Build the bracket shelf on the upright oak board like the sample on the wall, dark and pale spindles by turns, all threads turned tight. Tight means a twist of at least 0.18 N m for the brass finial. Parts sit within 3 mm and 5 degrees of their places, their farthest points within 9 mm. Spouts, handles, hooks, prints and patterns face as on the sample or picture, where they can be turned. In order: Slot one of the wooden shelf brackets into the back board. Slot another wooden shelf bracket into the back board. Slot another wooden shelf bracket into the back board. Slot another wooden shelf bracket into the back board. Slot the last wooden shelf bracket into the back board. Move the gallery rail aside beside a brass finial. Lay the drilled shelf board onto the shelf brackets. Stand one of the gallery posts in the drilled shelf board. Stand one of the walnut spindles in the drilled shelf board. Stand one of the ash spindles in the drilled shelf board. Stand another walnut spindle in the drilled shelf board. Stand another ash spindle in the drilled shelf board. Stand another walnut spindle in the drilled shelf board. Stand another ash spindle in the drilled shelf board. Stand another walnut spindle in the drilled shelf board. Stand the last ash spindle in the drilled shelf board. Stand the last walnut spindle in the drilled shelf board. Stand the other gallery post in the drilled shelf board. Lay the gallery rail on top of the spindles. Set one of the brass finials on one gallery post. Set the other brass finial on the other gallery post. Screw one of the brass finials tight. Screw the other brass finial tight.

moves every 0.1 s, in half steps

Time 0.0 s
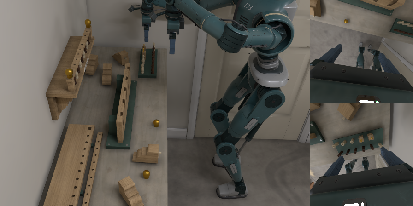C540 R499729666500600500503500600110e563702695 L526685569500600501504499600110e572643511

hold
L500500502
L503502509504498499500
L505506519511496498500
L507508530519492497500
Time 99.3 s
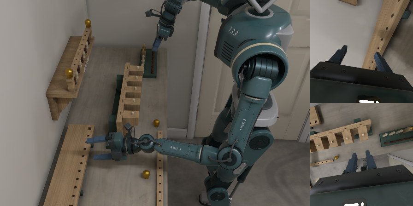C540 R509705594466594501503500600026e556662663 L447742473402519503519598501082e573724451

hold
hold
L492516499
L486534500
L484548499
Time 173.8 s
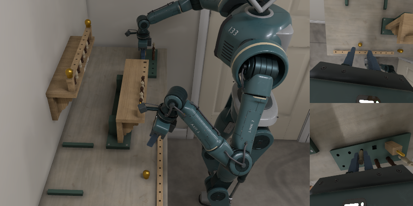C540 R494757656500600499503501600014e564675664 L504718462466594508521500598036e575717439

R501418482
R501406472
R501402460
R501404445
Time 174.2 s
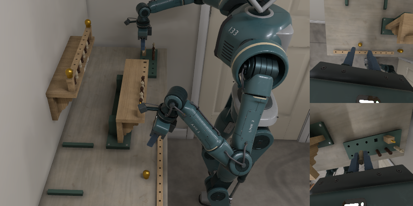C540 R494736648500600500503500600014e566669667 L504718462466594508521500598036e575717439

R503412436
R500422425
R500432415e471482489
R501444407e464484484
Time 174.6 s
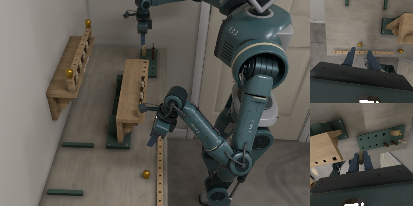C540 R495720632500600500503500600014e563665666 L504718462466594508521500598036e575717439

R502456401
R501468395
R502478391
R500488391
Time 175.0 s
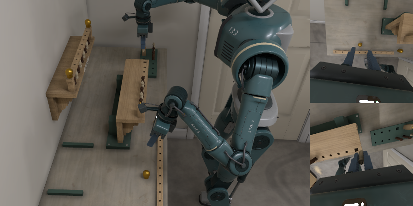C540 R495714609500600500503500600014e553665660 L504718462466594508521500598036e575717439

R500494391
R502502389e440500446
R502508389e443500442
R502512391e444508434
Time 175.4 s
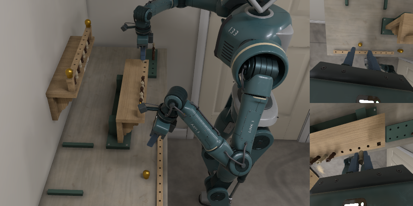C540 R496714585501600500503500600014e540666648 L504718462466594508521500598036e575717439

R501516395
R502520413
R501520435
R500522462
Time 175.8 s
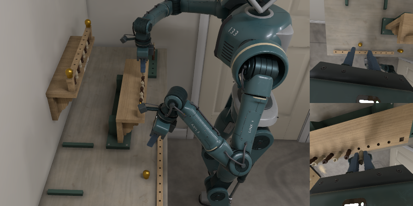C540 R496718568501600500503500600014e531669635 L504718462466594508521500598036e575717439

R501524480
R501520494
R500512500
R500506500
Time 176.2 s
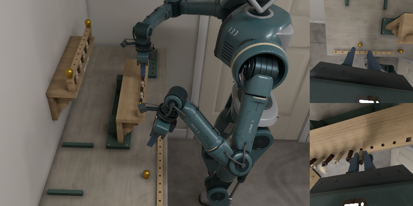C540 R496722566500600500503500600014e530671634 L504718462466594508521500598036e575717439

hold
hold
hold
R500508500
R500516500
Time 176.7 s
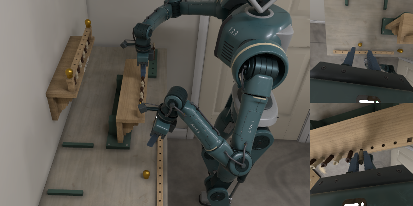C540 R496723566501600500503500600014e531671634 L504718462466594508521500598036e575717439

R500520500
R498520500
R500522500
R500524500
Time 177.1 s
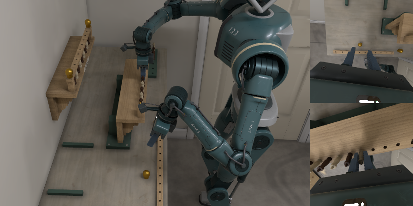C540 R496727566500600500503500600014e531673633 L504717462466594508521500598036e575717439

R500520500
hold
hold
R500508500500500500500
R500504500500500500512
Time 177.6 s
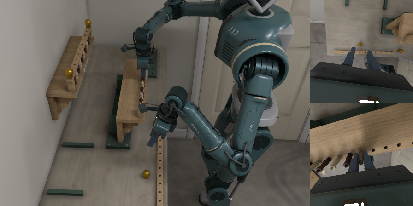C540 R496727566500600500503500600014e531674633 L504718462466594508521500598036e575717439

R500502500
hold
hold
hold
hold
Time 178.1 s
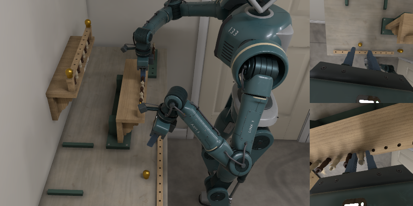C540 R496728566500600500503500600026e531674633 L504718462466594508521500598036e575717439

R500478500
R500456502
R499440506
R501438516
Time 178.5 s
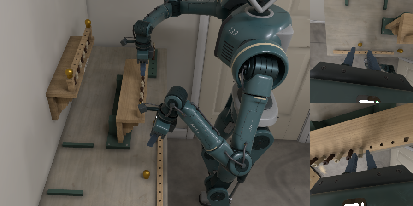C540 R496718567500600500503500600026e531670634 L504718462466594508521500598036e575717439

R506446548e516468537
R511464579e535474560
R514484598
R514500602
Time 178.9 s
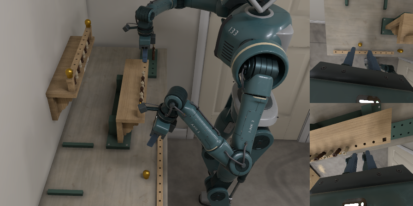C540 R498711581500600500503500600026e537665645 L504717462466594508521500598036e575717439

R512514599
R512522599
R514526600
R512528597
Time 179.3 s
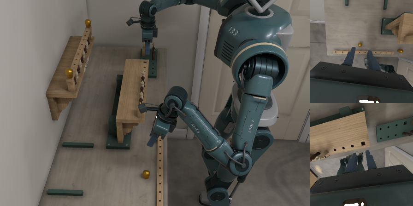C540 R501716606500600499503501600026e551666659 L504718462466594508521500598036e575717439

R512532597
R512536597
R513538595e560490532
R513538595
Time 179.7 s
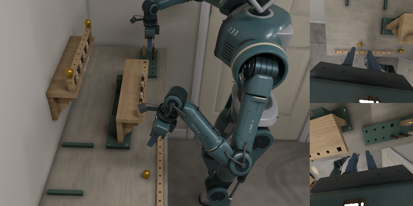C540 R503724627500600499503501600026e565666667 L504718462466594508521500598036e575717439

R511538595
R511540593
R513542593
R513542593
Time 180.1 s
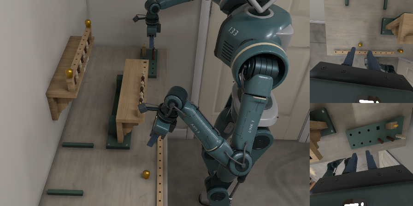C540 R506733647500600499503501600026e575665671 L504718462466594508521500598036e575717439

R511544591
R510546587
R510546573
R507544556
